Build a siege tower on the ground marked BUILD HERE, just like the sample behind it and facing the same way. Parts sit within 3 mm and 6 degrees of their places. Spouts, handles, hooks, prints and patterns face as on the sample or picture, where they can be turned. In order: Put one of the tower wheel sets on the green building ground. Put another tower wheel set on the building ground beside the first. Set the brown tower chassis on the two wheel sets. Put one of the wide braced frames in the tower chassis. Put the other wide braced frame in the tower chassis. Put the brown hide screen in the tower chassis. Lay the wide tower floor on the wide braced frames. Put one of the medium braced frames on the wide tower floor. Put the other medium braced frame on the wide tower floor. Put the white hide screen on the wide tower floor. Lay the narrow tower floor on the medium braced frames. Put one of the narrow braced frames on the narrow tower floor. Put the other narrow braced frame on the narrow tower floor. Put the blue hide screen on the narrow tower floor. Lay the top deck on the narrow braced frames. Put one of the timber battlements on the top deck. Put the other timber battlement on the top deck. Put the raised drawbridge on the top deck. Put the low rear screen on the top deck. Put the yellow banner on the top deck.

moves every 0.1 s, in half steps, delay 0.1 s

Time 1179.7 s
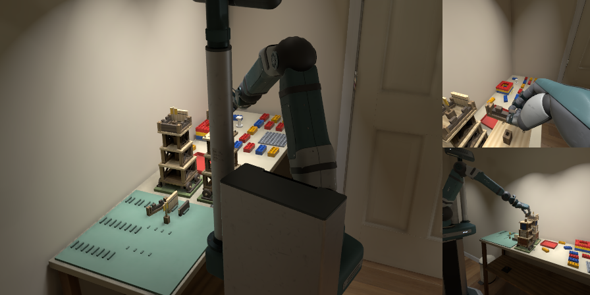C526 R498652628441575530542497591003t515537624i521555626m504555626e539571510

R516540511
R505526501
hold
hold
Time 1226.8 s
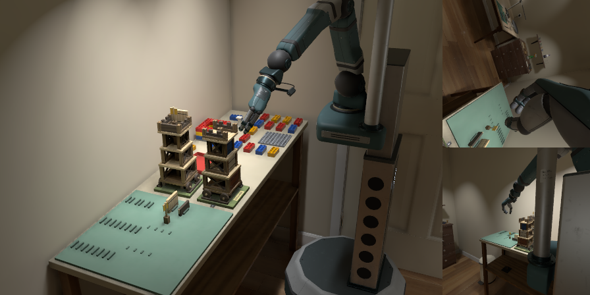C526 R516647586454588506477495403018t515530624i521564625m504564625e601568671

R547490445497496490500
R529496467499498494500
R514498485
hold
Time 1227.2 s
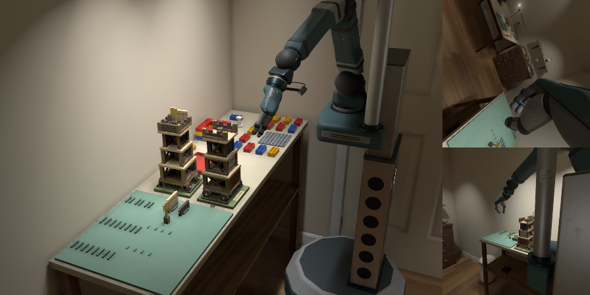C526 R525645576459591504479494402018t515530624i521564625m504564625e602569668

R502500499500500500500
hold
B500500498
B500500493
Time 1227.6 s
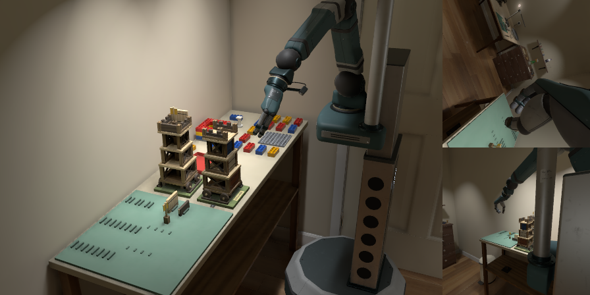C526 R525645576459591504479494402018t515530624i521564625m504564625e602569668

B500500484
B500500474
B500500466
R499500503 B500500458
